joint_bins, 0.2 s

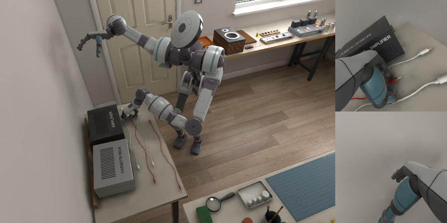R joints 85 108 -11 138 63 -100 129, 493 -536 553, 75 -12 -65, 0 -98 19, 119, tips 21 -14 152, 30 130 154, 6 130 155. L joints 88 3 -84 113 25 -88 59, 492 -318 4, 1 -1 -100, -77 64 -2, 12, tips 24 -36 133, 26 -81 135, 9 -55 92. Torso joints 346. Base. Camera 1464 499 1277, -64 -32 -70, -42 91 -4

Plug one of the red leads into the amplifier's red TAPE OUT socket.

129 128 127 128 128 128 128 255 128 128 128 128 128 128 128 128 128 128 128 128 128 127 128 128 26 128 128 128 128 128 128 128 128 128 128 128 128 128
